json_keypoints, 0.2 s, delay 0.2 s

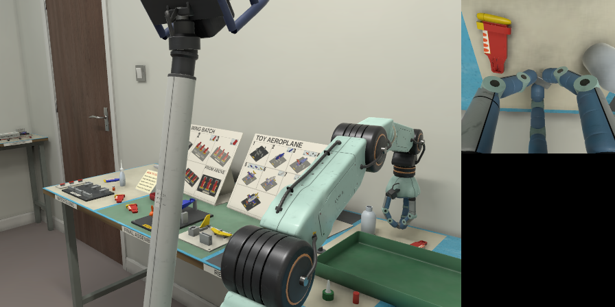R 655 41 50, 0 0 -100, 46 89 0, 10, tips 0 -10 147, 13 7 146, -12 6 146. Base. Camera -522 -377 518, 71 67 -21, 68 -73 -2
{"arm": {"points": [654.8, 41.3, 169.9, 648.4, 28.3, 49.9, 662.2, 54.6, 50.0], "thumb": [0.0, -10.5, 146.5], "index": [12.8, 7.4, 146.0], "middle": [-11.8, 6.0, 146.3]}, "base": [0.0, 0.0, 0.000]}

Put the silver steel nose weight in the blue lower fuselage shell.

{"arm": {"points": [654.2, 42.0, 171.8, 649.9, 33.3, 51.8, 659.2, 51.0, 51.8], "thumb": [0.0, -7.8, 145.4], "index": [8.5, 5.2, 144.6], "middle": [-5.8, 4.1, 143.3]}}
